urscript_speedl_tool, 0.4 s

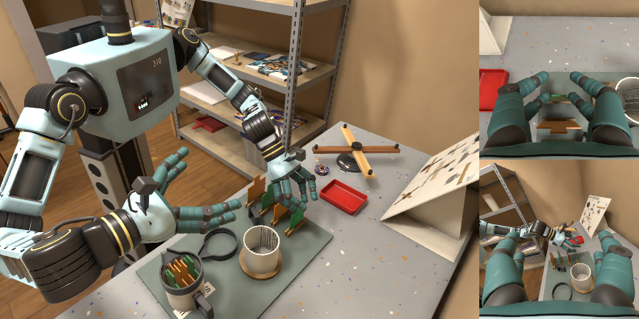R -64 328 363, 70 7 71, 67 28 -69, 112, tips 19 -66 131, 19 66 131, -19 66 131, -19 -66 131. L 153 539 529, 50 70 -51, -71 0 -70, 30, tips 19 23 131, 19 -23 131, -19 -23 131, -19 23 131. Base. Camera 663, -1 60 80, 100 2 0

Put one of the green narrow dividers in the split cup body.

speedl(in_tool([0.000, 0.000, 0.000, 0.00, 0.00, 0.00]), a=5) # right
rq_move(0) # right
set_thumb([0.000, 0.000, 0.000]) # right
set_index([0.000, 0.000, 0.000]) # right
set_middle([0.000, 0.000, 0.000]) # right
set_ring([0.000, 0.000, 0.000]) # right
speedl(in_tool([0.000, 0.000, 0.002, 0.00, 0.00, 0.00]), a=5) # left
rq_move(206) # left
set_thumb([0.000, -0.013, 0.000]) # left
set_index([0.000, 0.011, 0.000]) # left
set_middle([0.000, 0.011, 0.000]) # left
set_ring([0.000, -0.011, 0.000]) # left
set_base([0.000, 0.000, 0.000])
